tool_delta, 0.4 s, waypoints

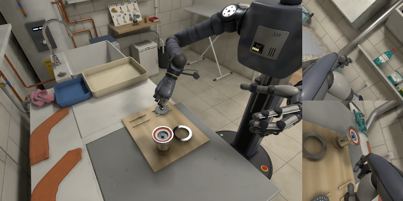R 9 556 635, -36 93 8, -30 -4 -95, 18, tips 17 24 107, 17 70 108, 7 44 74, -9 40 66, -22 39 60. L 203 267 298, -98 2 20, 20 4 98, 96, tips 15 12 123, 21 -106 124, 4 -106 125, -13 -107 122, -28 -104 102. Base. Camera 684, -5 64 77, 100 8 0

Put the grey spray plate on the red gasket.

R488432545492476478501t500500500i500500500m500499500r500500499l500501499 L500500500500500500500 B500500500
